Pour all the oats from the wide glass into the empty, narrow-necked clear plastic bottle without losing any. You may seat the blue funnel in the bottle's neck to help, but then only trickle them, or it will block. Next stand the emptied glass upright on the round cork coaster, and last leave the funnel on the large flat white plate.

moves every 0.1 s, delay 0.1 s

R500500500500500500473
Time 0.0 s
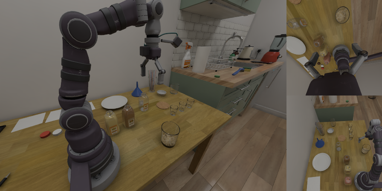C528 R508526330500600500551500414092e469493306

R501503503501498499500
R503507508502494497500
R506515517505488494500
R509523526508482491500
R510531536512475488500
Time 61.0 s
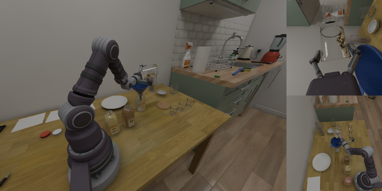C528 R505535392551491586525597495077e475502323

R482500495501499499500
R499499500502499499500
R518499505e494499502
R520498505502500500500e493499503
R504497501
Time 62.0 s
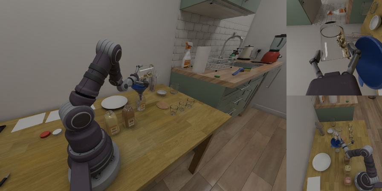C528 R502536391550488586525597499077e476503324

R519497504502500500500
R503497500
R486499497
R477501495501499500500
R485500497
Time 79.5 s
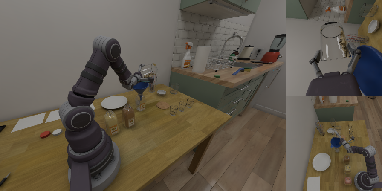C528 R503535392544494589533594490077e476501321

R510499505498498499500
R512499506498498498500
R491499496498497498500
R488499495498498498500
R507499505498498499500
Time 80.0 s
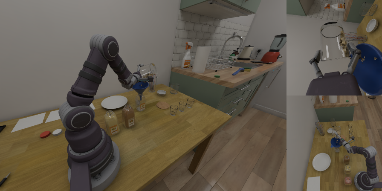C528 R502535391541496591535593488077e475500320

R510500506498498499500
R492500496498498498500
R489500495498498498500
R507499505
R511499506
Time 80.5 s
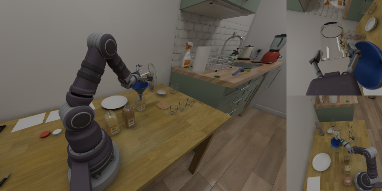C528 R503535392539498592537592486077e475500320

R492499496
R489499494
R507499504
R511500506
R493500496
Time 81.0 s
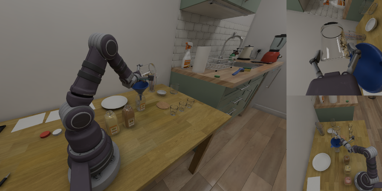C528 R504535393539498592537592486077e476500320

R489500494
R507499504
R511499506
R493499496
R489500494
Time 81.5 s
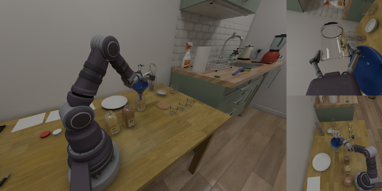C528 R503535393539498592537592486077e476500320

R507499504
R511499506
R492499496
R487500493
R502500502
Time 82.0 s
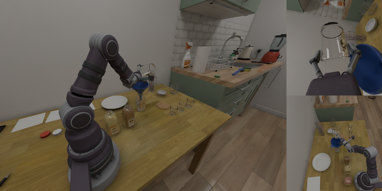C528 R501535392539498592537592486077e475499319

R512500507
R506499503
R497499498
hold
hold
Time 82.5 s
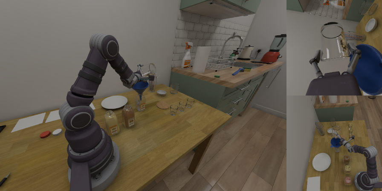C528 R503535392539498592537592486077e476500319

hold
hold
hold
hold
R495499498
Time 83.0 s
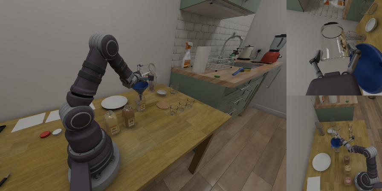C528 R503535393539498592537592486077e476500319

R493499498
R504499504
R516500509501500500500
R504500501
R486500492
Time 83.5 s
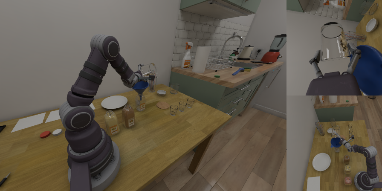C528 R504535394539498592537592487077e477501320

R493499497
R511499507
R505499503501500500500
R488499493
R495500497
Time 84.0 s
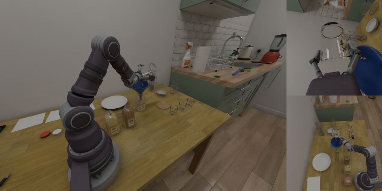C528 R502535392539497592537592487077e476500320

R512500506
R505500503501500500500
R488499493
R494499497
R512499506
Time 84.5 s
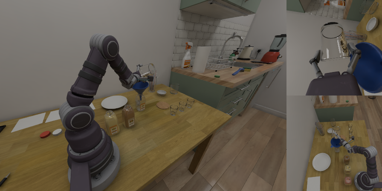C528 R501535392539497592536592488077e476500319

R505500503501500500500
R488500493
R495499497
R512499507
R505499503501500499500
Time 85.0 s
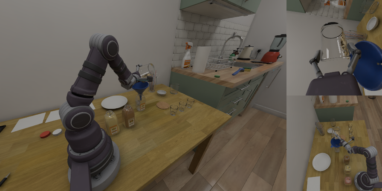C528 R503535393539496592536593488077e477501320

R488500493
R495499497501500500500
R512499507
R505499503501500500500
R488500493
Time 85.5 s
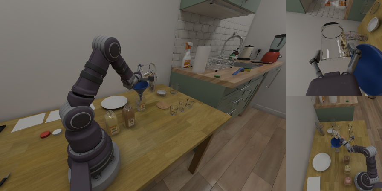C528 R504535393539495592536593489077e477501320

R495500497
R512500507
R505499503
R488499493
R495499497
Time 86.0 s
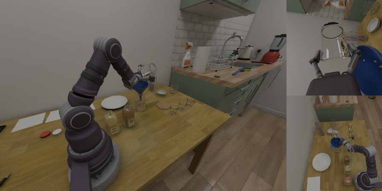C528 R502535392539495592536593490077e477501320

R512500507
R505500503
R488500493
R494499497
R512499507501500499500
